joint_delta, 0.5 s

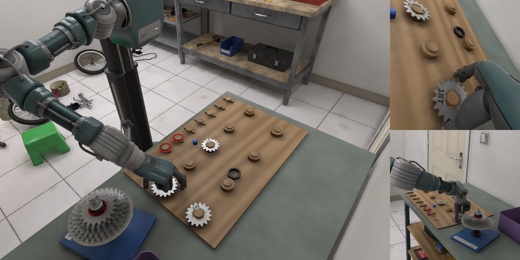R joints 50 86 -73 95 110 -35 -40, 473 -405 30, 1 1 -100, 83 55 1, 93, tips 15 -7 124, 24 101 126, 6 101 126, -10 40 66, -22 40 59. Torso joints 713. Base. Camera 815 -719 653, -42 61 -67, 84 55 -4

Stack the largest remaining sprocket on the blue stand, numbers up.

R499501500500500501499475t500513500i500487499m500487500r500500500l500500500 B500500500
